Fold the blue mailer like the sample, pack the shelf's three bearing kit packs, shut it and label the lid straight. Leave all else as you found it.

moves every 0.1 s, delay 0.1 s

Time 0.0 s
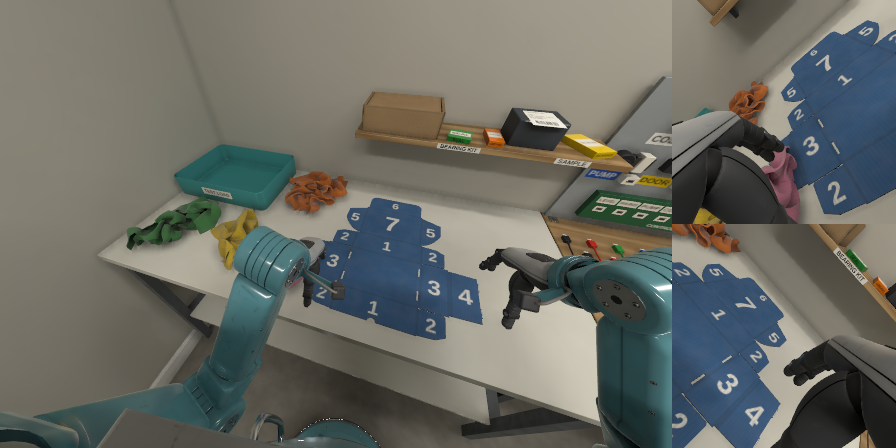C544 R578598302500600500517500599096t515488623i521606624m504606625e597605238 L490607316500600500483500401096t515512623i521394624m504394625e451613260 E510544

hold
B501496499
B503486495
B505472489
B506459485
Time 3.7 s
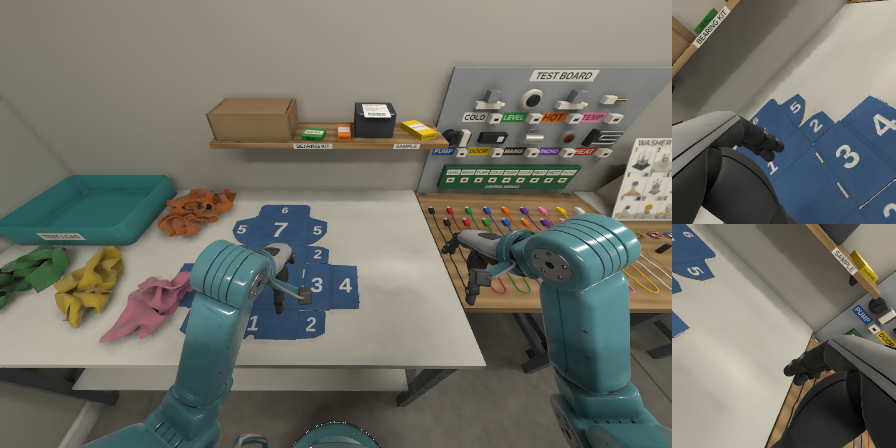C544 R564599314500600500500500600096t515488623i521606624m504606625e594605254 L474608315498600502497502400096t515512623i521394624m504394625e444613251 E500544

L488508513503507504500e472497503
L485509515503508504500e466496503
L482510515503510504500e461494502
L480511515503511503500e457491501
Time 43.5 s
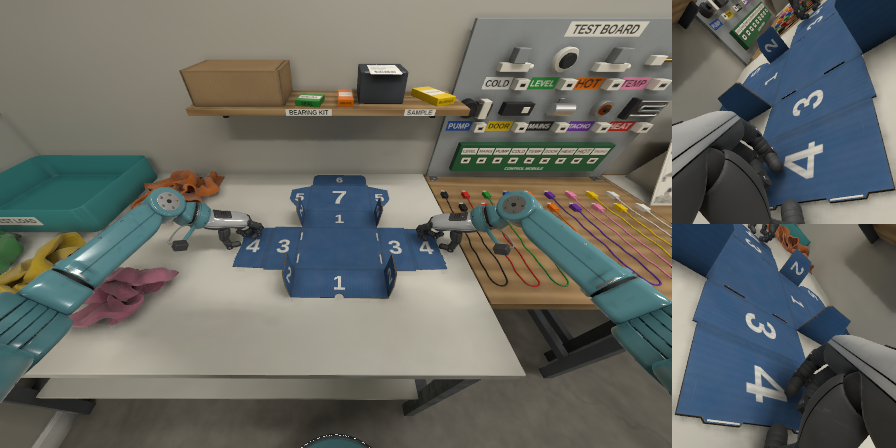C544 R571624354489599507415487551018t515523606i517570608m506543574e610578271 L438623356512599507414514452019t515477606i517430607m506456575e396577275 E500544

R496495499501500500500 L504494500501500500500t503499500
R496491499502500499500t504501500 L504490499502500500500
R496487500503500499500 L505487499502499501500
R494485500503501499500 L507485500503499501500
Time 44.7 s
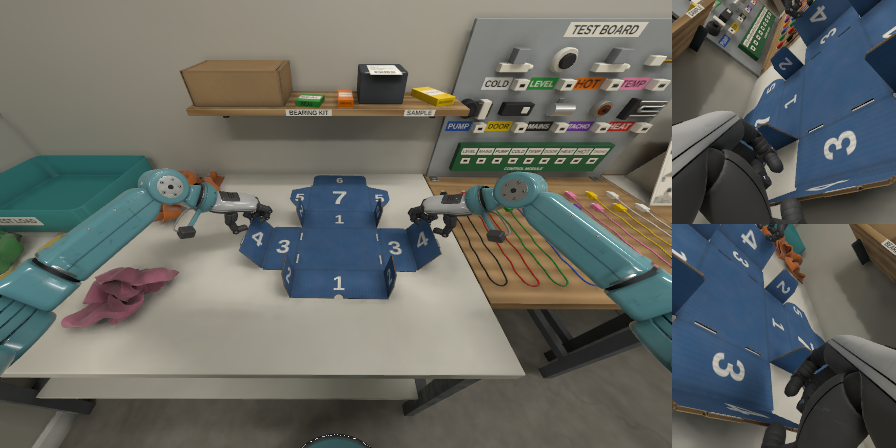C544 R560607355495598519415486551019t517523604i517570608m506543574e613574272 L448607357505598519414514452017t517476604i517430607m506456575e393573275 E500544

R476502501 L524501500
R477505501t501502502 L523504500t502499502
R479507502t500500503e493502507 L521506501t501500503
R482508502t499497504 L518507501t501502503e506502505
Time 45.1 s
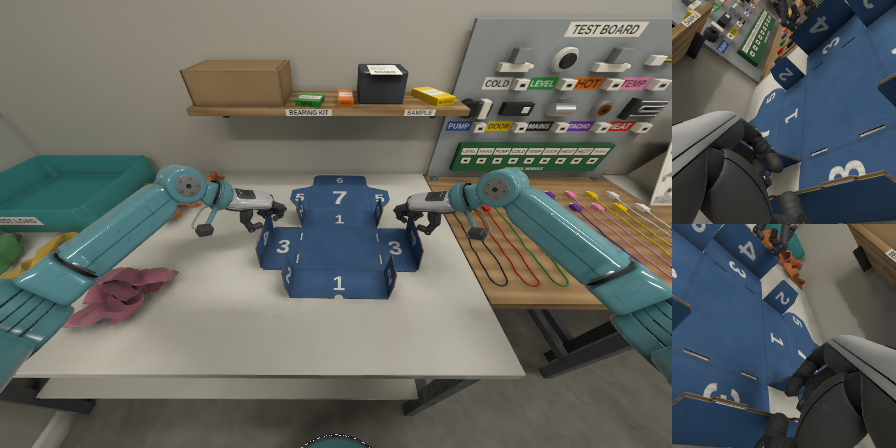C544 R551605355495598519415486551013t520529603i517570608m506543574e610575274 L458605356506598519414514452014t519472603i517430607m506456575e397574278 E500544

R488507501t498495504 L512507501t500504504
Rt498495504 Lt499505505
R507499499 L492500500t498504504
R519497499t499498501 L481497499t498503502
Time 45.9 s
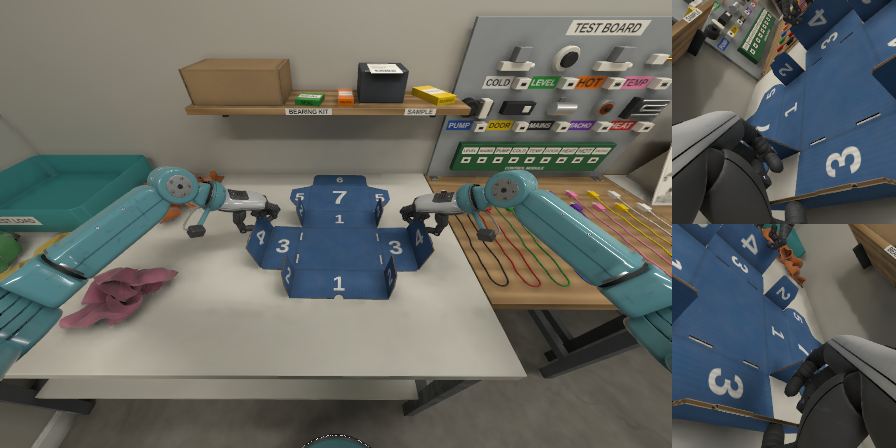C544 R557606354495598519415486550019t517523608i517570608m506543574e612573272 L451606356506598519413514452020t517478609i517430607m506456575e394573276 E500544

R521499496502487506500t500504498i500498499m500500499 L478499497502514494500t500496498i500502500m500500499
R514500495503481508500t501506497i501495498m500500497 L487500495502519492500t500494497i500504499m500500497
R510499495503479509500t501502499i500498500m500500501 L491500495503521491500t500499499i500501500m500501500
R508499495503480508500i500499500m500500501 L492499496503520492500t500500499i500502500m500500501
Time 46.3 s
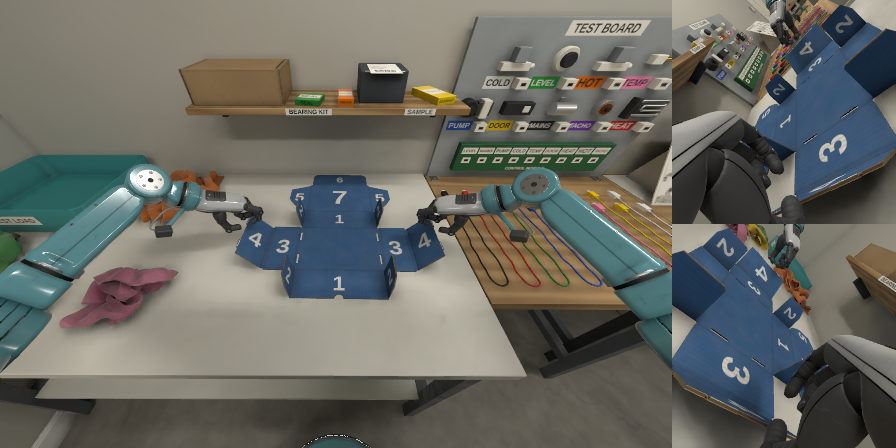C544 R565606352481596520408476530013t517527606i518567606m506544573e614573270 L443605354520596519407524473013t517473606i517433607m506456573e392573274 E500544

R504499497503487505500t500503499i500496499m500500499 L495499498502513495500t501497499i501505499m500500498
R501500499501495502500t500498500i500500501m500500501 L499500499501505498500t500501500i500500501m500499501
Rt500499501m500500501 Lt500500501m500500501
L500500500t500501501
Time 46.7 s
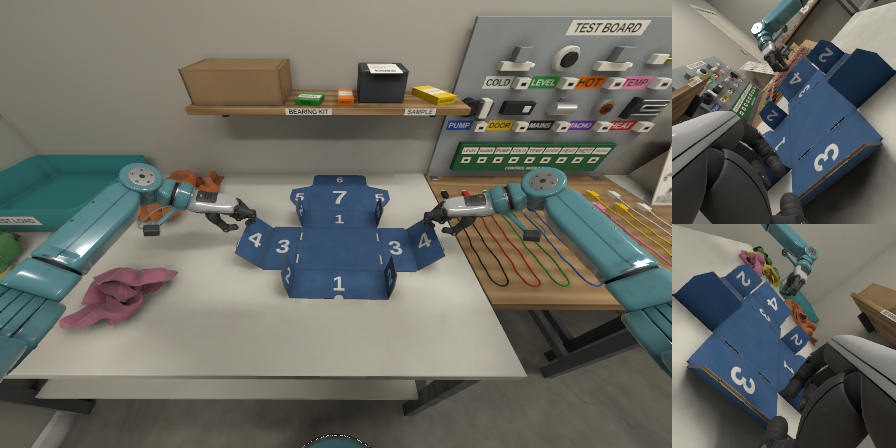C544 R566605351472594519406469515012t517528605i518566607m506543574e612574272 L442605353529594518406531488012t517473605i518435607m506456573e395573276 E500544

R500501500t500501501i500499500 L500502500t500499501i500501500
R499508498t500502499i500497499m500500499 L500509499t500499500i500503499
R498516496t500502500i500498500m500501500 L501516497t500498500i500503500
R495519497t500502499i500498499m500501500 L505519498i500501499
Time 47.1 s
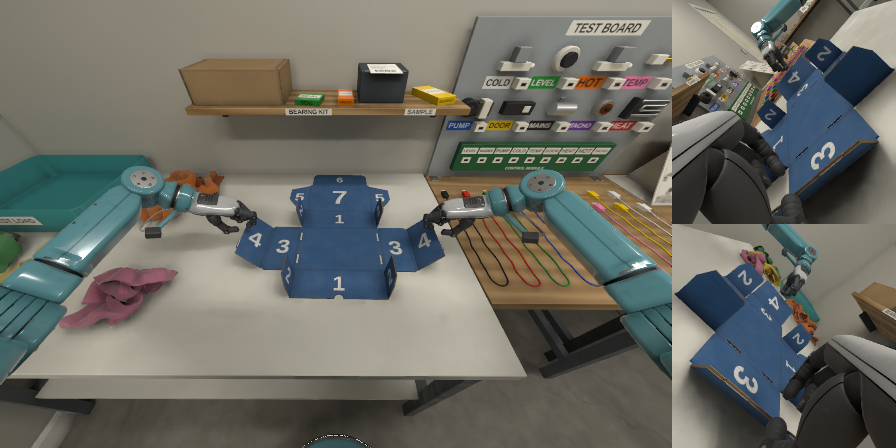C544 R566608350472594518406469515011t517528606i518565607m506544574e611575272 L442608353529594518406531488011t517472606i518435608m506457574e395575275 E500544

R492517499t501506498i501495498m500500498 L508517499t501495498i501504498m500500498
R494510500t500503500i500496500m500500501 L506511500t501496500i501505500m500500501
Rt500503501i500496501m500500501 Li500504501m500500501
Lt500498501
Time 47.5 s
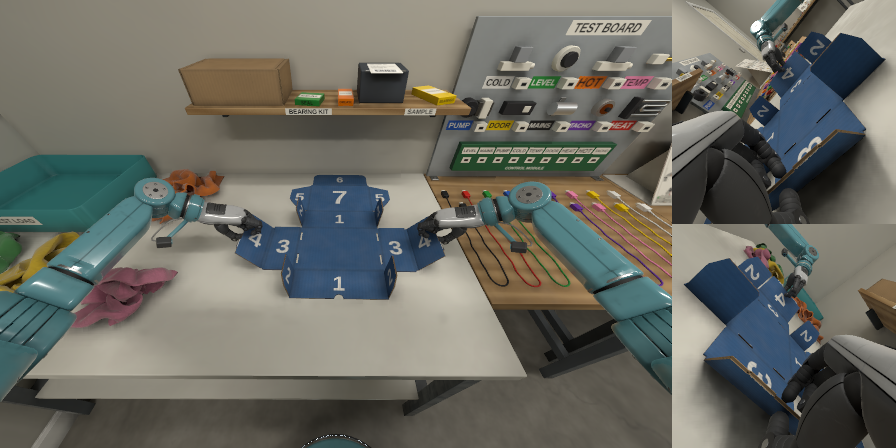C544 R564613350472594518406469515005t518532605i518561607m506544574e610578271 L444613353529594518406531488005t518468606i518439607m506457574e397577275 E500544

Rt500502501 Lt500498500
Rt500502498i500496498m500500499 Lt500499499i501504499m500500499
Rt500499500i500499500m500499500 Lt499500500i500501500m500499500
Rt500500499i500498499 Lt500499499i500502499
Rt501504499i501496499m500500498 Lt500499501i500502501m500500501
Rt501509496i502492496m500500497 Lt500499500i500501500
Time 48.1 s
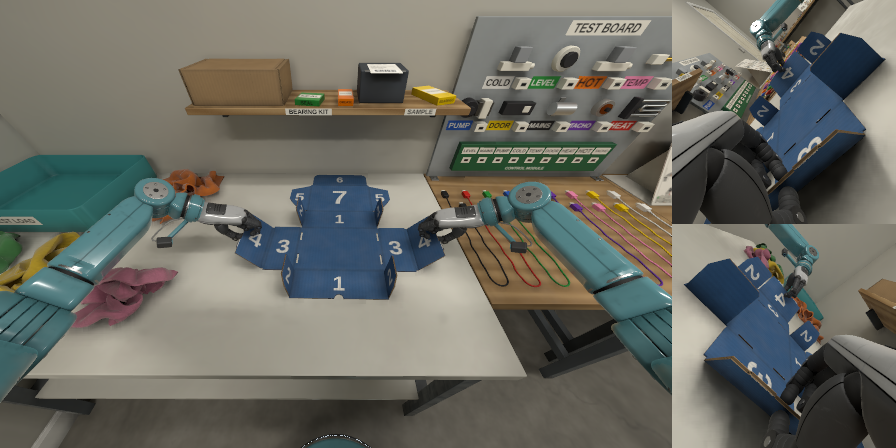C544 R564613350472594518406469515002t518534606i518558607m506543574e610578271 L444613353529594518406531488002t517466606i518442607m506456574e397577275 E500544

Rt500503501i500499501m500501501 Lt501496498i501504498m500500498
Rt500501500i500499500m500500501 Lt500499500i500501500m499500500
Rt500504498i500496498m500500498 Lt500497499i500503499m500500499
R500501500t501506496i501494496 Lt501495498i501506498m500500497
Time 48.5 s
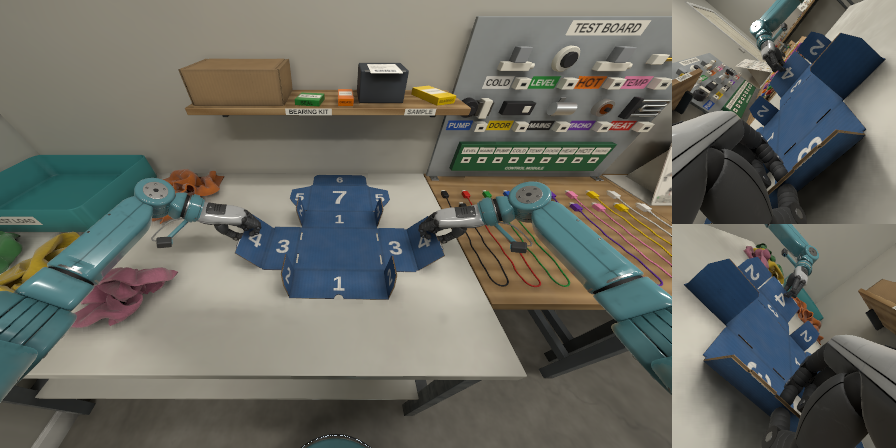C544 R564613350472594518406469515000t518537606i519556607m506543573e610578271 L444613353529594518406531488000t518464605i519444607m506457573e397577275 E500544

Rt501507496i501493496m500500497 Lt501492496i502508496
Rt501510494i502490494m500500497 Lt501488493i502511493m500500497
Rt501511494m500500497 Lt501488493i502511493m500500497
Rt501512494i502488494m500500497 Lt501487493i501512493m500500497
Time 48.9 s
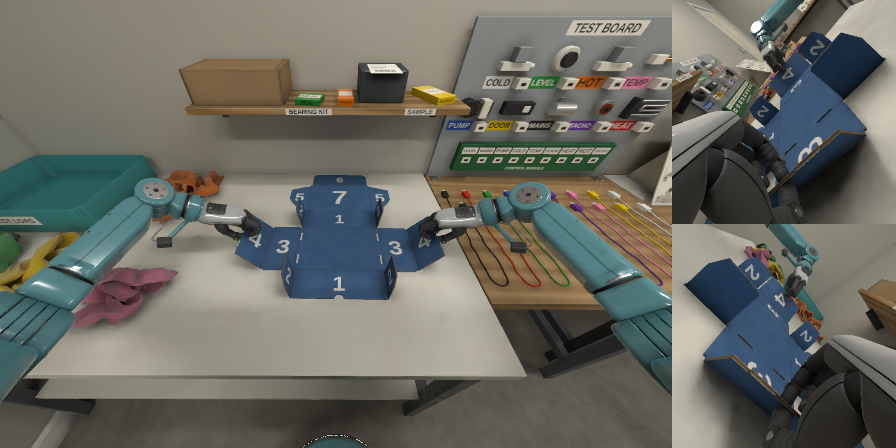C544 R564613350472594518406469515000t518538605i519555606m507543569e610578271 L444613353529594518406531488000t518463606i521445607m506456570e397577275 E500544

R499499500500500499500m500500497 L500500500500501501500m500500497
R495493500500501495500m500500497 L505493500500500505500m500500497
R489486501500501491500t501512493m500500497 L511485500500499509500m500500497
R484480502501500487500 L515479500501499513500
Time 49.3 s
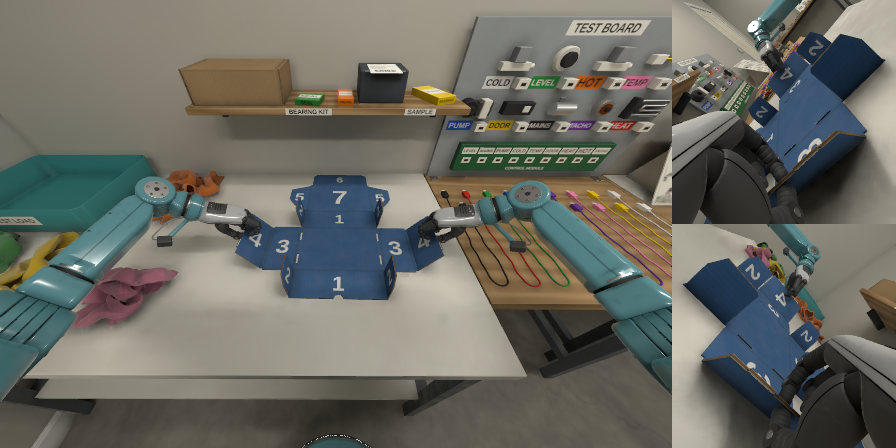C544 R563612350474595519405471515000t518538606i521555607m507544565e610577271 L445612352527595518405529488000t517462606i519445607m506456566e397576275 E500544

R480478502502500484500t501513493i501487492m500501499 L517478500503499516500m500499498e498481509
R474477502503501482500 L522476500504498518500
R469476502504500481500 L527476500504498519500
R464479502504500482500 L533479500505499517500t503489494i503513492m500499499
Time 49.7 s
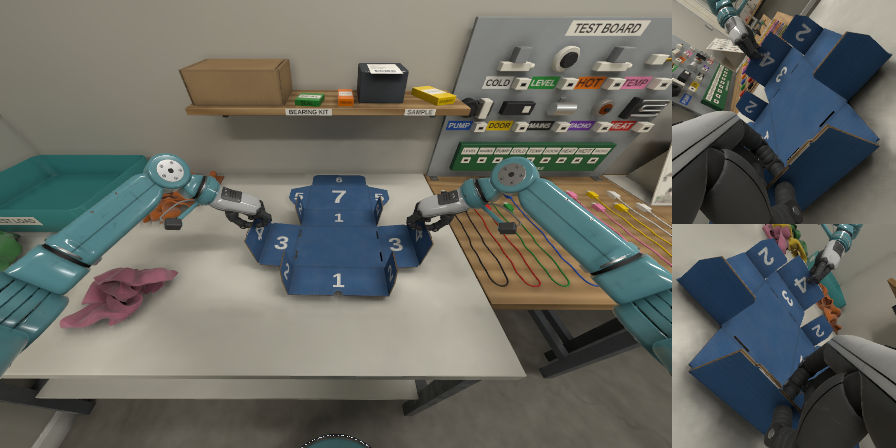C544 R555603351496598521401493515000t517540605i519554608m507544563e609571277 L452603353505598521401507487000t517461605i519446607m506456564e396569279 E500544

R461483503504500484500 L536483500505500515500
R460488502505499486500e474486524 L537488500505501514500
R460492501505498488500 L537492500504501513500
R466497500503499492500 L533497500503500509500
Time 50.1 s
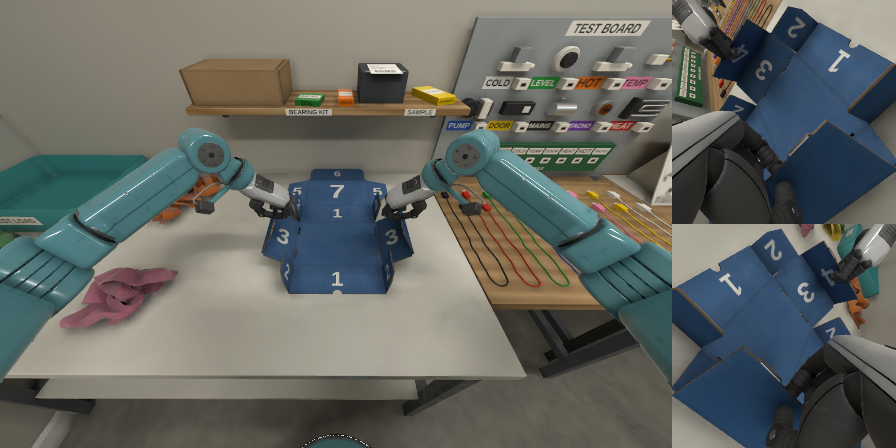C544 R541596352520594528402516515000t517540605i519554608m507544563e600565287 L465596353481594528402484487000t517461605i519446608m506455563e405563288 E500544

R472500500501500496500 L527501499502500504500
R483503500500500498500t504511495i503486489m500501499 L517502499i503514490
R494502500 L506502500
R510501500500500503500 L490501500499500498500
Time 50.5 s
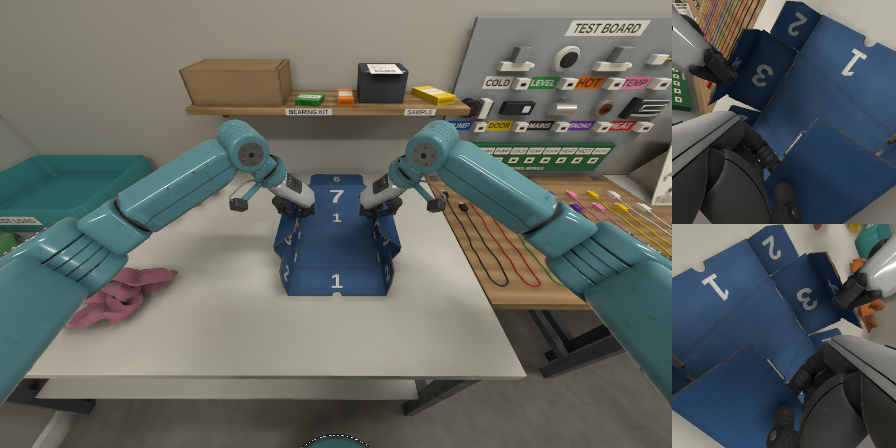C544 R529595353528591530404525515000t516540604i519555609m507545563e590563292 L476594353473591531404476486000t516461604i519446609m506455563e414562293 E500544

R523500500499500506500t503508497i502489492 L477500500498500496500t503491497i502511492
R531502500497500509500t501503499i500496498 L469502500497499492500t501497499i501504498
R532504500496501511500t500499500i500501501 L467504500497499489500t499500500i500499501
R530504500497501511500i500502501 L470503500497499488500t499501499i499498500
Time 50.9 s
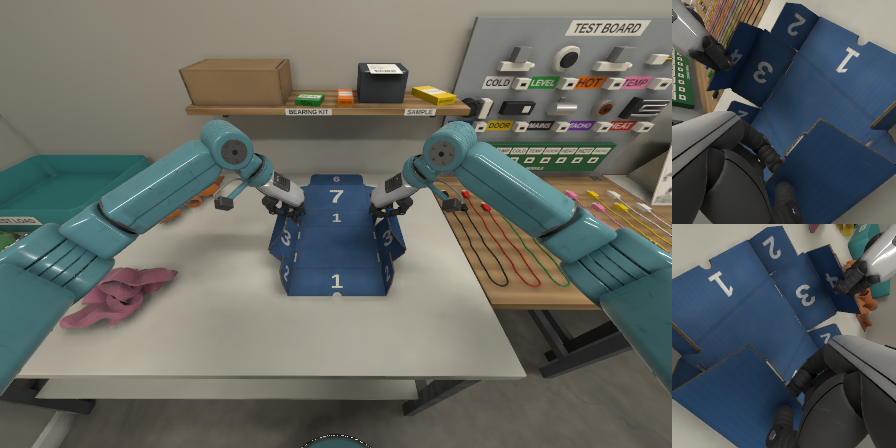C544 R537595352522593529403519514000t516540605i519554609m507545562e597564289 L469594353478593529403481486000t517461605i520446609m506455563e408563290 E500544

R526501500497500510500t500500499i501500500 L475501500497500490500t500500499i499500500
R521496500497500509500t500500499i500501500 L480496501497500492500t500501500i499499500
R514490496498501507500t500496500i500504500 L488490500498500493500t500502500i500498500
R503486477t500492502i499509499m500499505 L509482498t500507501i499490499m500500502e501491504
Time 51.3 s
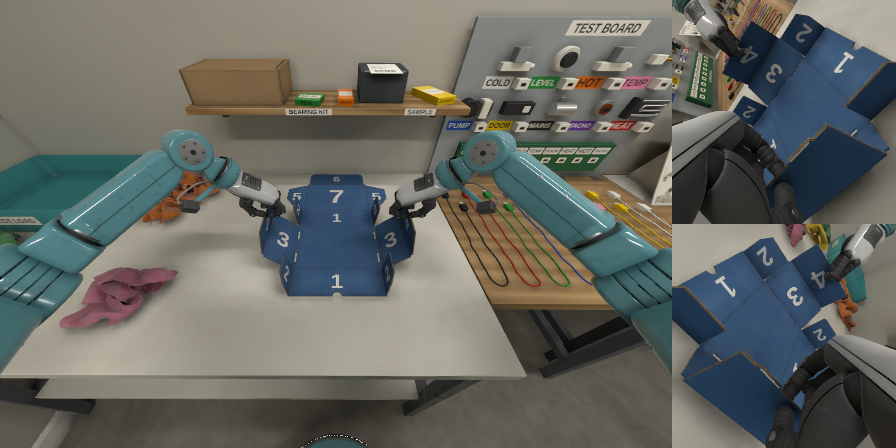C544 R547595352508597524401505514000t516539604i519556609m507545562e604566283 L458595353492597524401495487000t516462604i519445609m506455563e400565284 E500544

R493485456499499501500t501496501i500503499 L531478496t501504501i500496499m500501505
R484489447498498499500t501493501i499505499m500500506 L545488497500502501500t501507502i499494499m500502507
R476496447497496497500t501495501m500500506 L547505498501503501500t500511501i499492499m500501507
R467503451495494495500t500491501i499508499m500499505 L546518500502504501500t500509502i499491500m500500505
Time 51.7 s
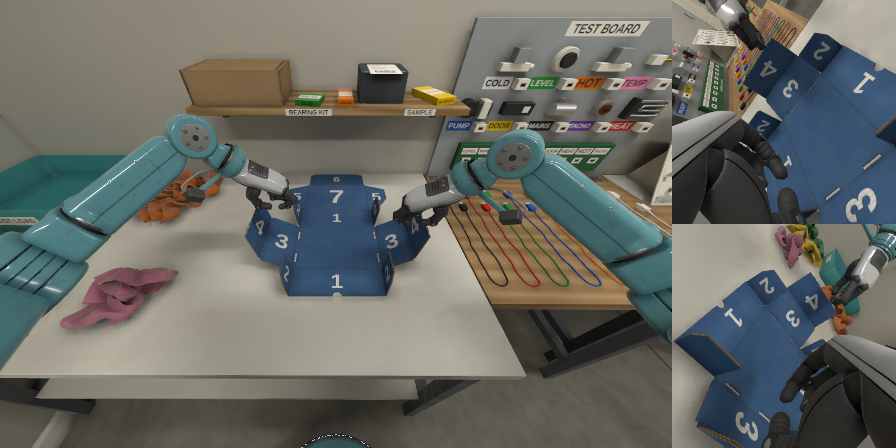C544 R545590337505597523401502514006t517532605i519562608m507544568e611566277 L468588352495597524401498488006t517468605i518438608m506456567e404562288 E500544

R465507457494493494500t500494501m500499504e487500512 L545524500503505501500t500505500m500500504
R477505474496495496500i499504500 L544525500503505501500
R492502491498497498500 L544525500503505500500
R499501499499499500500m500500501 L544526500503505500500m500500501
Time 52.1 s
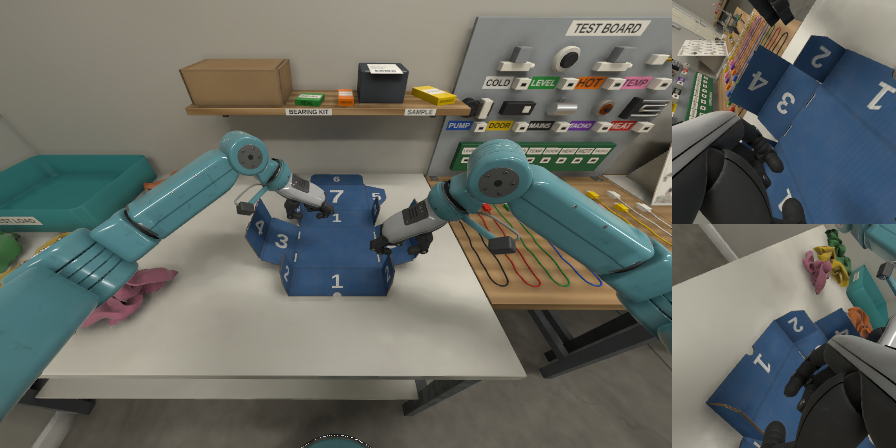C544 R533591320511598518401510505017t517524607i517569607m507543573e609566279 L488597352495596527400497494018t517476606i517430608m506456573e417566293 E500544

L541524501503505501500
L526515500
hold
hold
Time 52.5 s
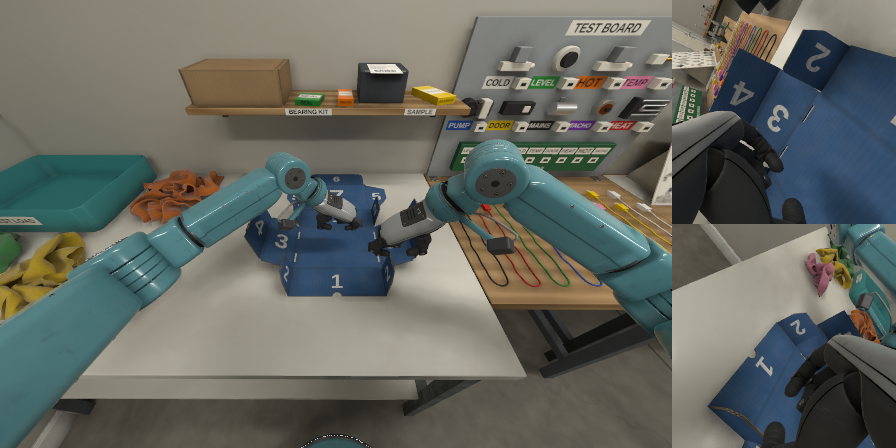C544 R533591319511598517401510504018t517524607i517570608m507543574e608566280 L504606352496595531400495500019t517476606i517430608m506456574e429570294 E500544

hold
R500500500
Lt501502504i499497505m500500504
L500500500t501511514i500486515m499497521
Lt500522518i501473516m498475542
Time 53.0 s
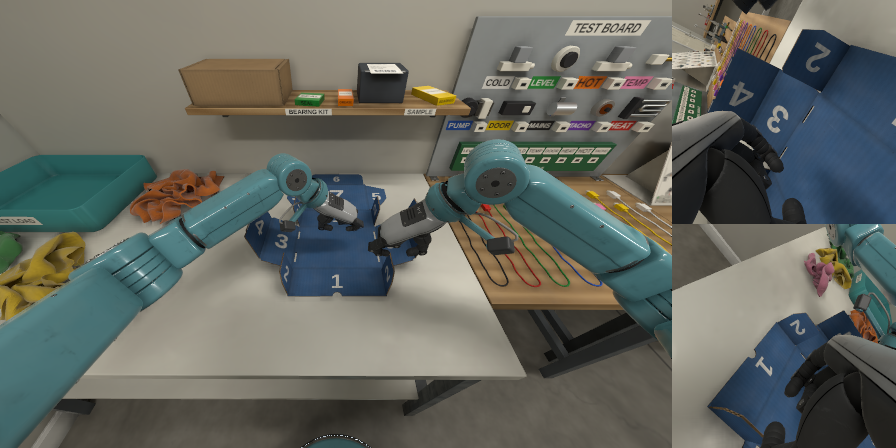C544 R533591319511598517401510504018t517524607i517570608m507543574e609566280 L504606352496595531400496500020t517477607i517429610m506457575e429570294 E500544

Lt499530512i503471508m498452543
Lt500523503i505482501m499443526
Lt498512499i504493499
Lt498506498m500481500
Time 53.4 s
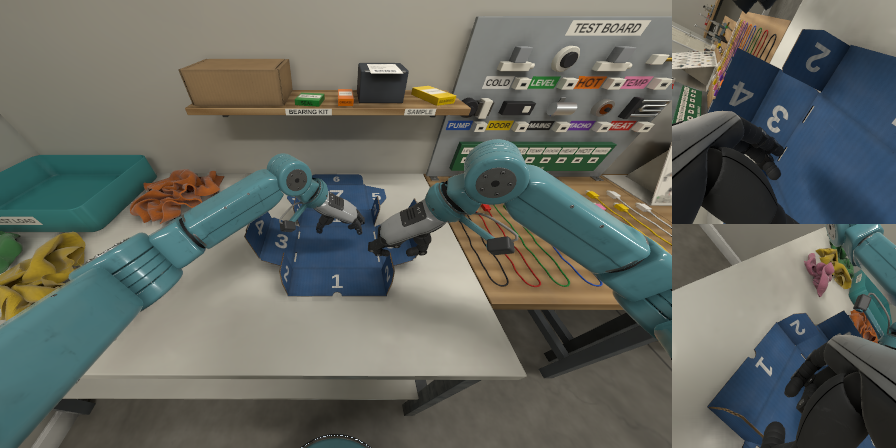C544 R533591319511598517401510504018t517524607i517570608m507543574e609566280 L504606352496595531400496500088t517507624i519396625m504412625e429570294 E500544

Lt498503499
hold
Ri500501502
Rt500495508i499508510m499501510
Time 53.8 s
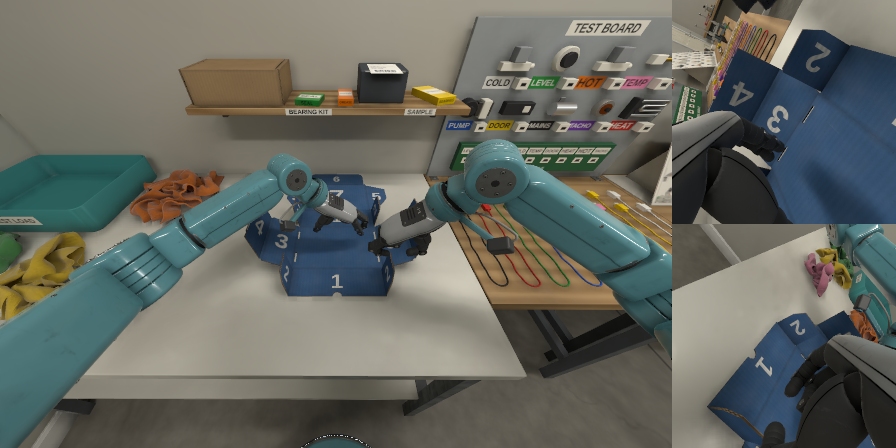C544 R533591319511598517401510504018t517524607i517570608m507543574e609566280 L504606352496595531400496500096t515512623i521395624m504394625e429570294 E500544

Rt500483516i501520516m498508529
Rt500472516i502530513m498535546
Rt499472508i504525505m498554538
Rt499481501i504513500m500548519
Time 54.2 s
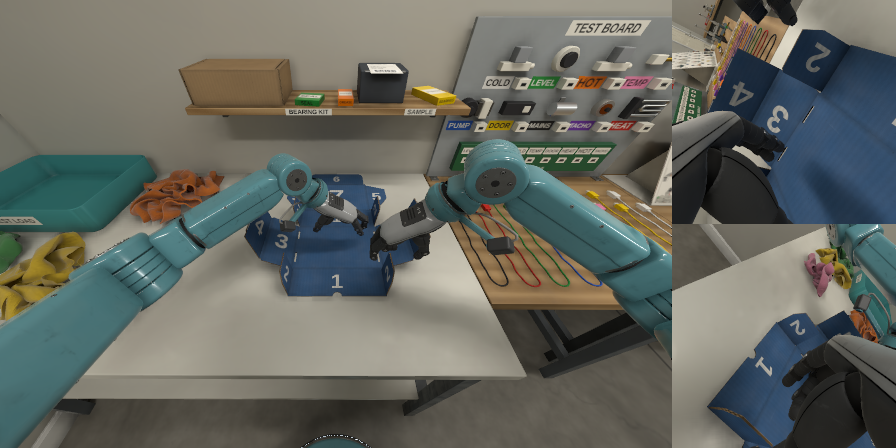C544 R533591319511598517401510504065t517501624i518598626m504563616e609566280 L504606352496595531400496500096t515513623i521395624m504394625e429570294 E500544

Rt498492498i503504499m500528504
Rt499496499m500514500
hold
hold
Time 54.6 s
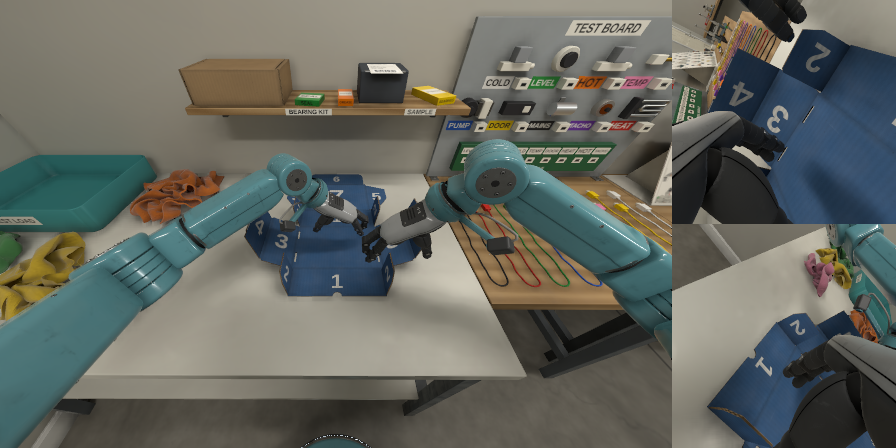C544 R533591319511598517401510504096t515488623i521604625m504604626e609566280 L504606352496595531400496500096t515513623i521395624m504394625e429570294 E500544

hold
R500501500t500503501i500499500m500498499 L500511501t500498500i500501500m500501500
R500503501t500505502i500498501 L500523502t500497501i500502501m500503500
R500504501t500506502i500500501m501500500 L500529503
